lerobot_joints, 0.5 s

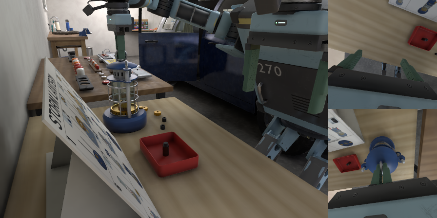R joints 143 39 -102 82 -72 96 46, 569 -255 242, -1 0 -100, -6 -100 1, 5. L joints 130 49 -78 107 -78 107 -119, 476 242 238, 0 0 -100, 0 -100 0, 110. Torso joints 373. Base. Camera 808 465 349, -45 -82 -36, -88 48 0
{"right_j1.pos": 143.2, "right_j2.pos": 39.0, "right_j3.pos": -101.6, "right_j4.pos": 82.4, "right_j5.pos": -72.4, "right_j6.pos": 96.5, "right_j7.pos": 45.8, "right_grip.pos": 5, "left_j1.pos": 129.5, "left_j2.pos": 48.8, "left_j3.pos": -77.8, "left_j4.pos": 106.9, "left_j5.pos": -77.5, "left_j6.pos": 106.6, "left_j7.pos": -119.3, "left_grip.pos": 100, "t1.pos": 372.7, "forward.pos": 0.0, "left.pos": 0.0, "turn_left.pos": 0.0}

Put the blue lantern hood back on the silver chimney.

{"right_j1.pos": 142.8, "right_j2.pos": 39.3, "right_j3.pos": -101.7, "right_j4.pos": 82.9, "right_j5.pos": -72.7, "right_j6.pos": 95.9, "right_j7.pos": 46.1, "right_grip.pos": 22, "left_j1.pos": 129.5, "left_j2.pos": 48.7, "left_j3.pos": -77.8, "left_j4.pos": 106.9, "left_j5.pos": -77.5, "left_j6.pos": 106.6, "left_j7.pos": -119.3, "left_grip.pos": 100, "t1.pos": 372.7, "forward.pos": 0.0, "left.pos": 0.0, "turn_left.pos": 0.0}
